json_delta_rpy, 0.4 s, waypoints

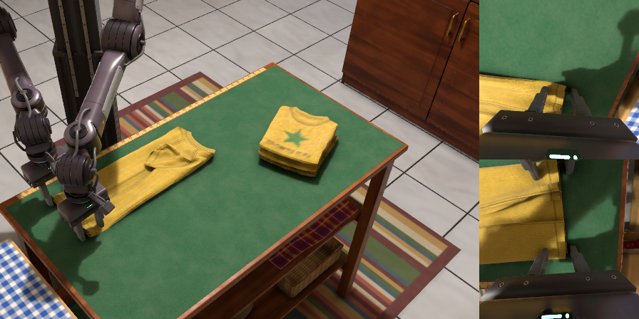R 448 -17 16, 10 13 -99, 63 -78 -4, 44. L 561 74 15, -3 4 -100, 68 -73 -5, 46. Base. Camera 1479 295 1121, -72 10 -69, 9 99 6

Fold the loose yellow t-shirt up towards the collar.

{"right": {"position": {"x": -1.7, "y": 3.1, "z": -3.6}, "rotation": {"roll": 0.1, "pitch": 0.1, "yaw": 0.0}, "grip": 0.32}, "left": {"position": {"x": -2.5, "y": 2.8, "z": -3.0}, "rotation": {"roll": 0.2, "pitch": 0.2, "yaw": -0.1}, "grip": 0.32}, "base": {"forward": 0.1, "left": -0.1, "turn_left": 0.0}}
